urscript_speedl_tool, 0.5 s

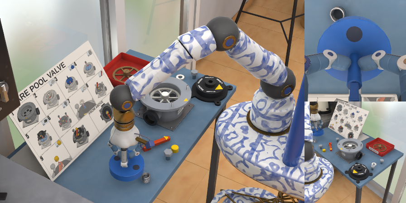R -84 1095 1017, 0 100 1, -88 0 -47, 11, tips 0 -15 131, 11 7 132, -11 6 132. Base. Camera 1195, 0 64 76, 100 0 0

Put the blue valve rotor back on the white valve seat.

speedl(in_tool([-0.143, -0.162, -0.069, -0.01, 0.00, -0.02]), a=5)
rq_move(255)
set_thumb([0.000, 0.000, 0.000])
set_index([0.000, 0.000, 0.000])
set_middle([0.000, 0.000, 0.000])
set_base([0.000, 0.000, 0.000])
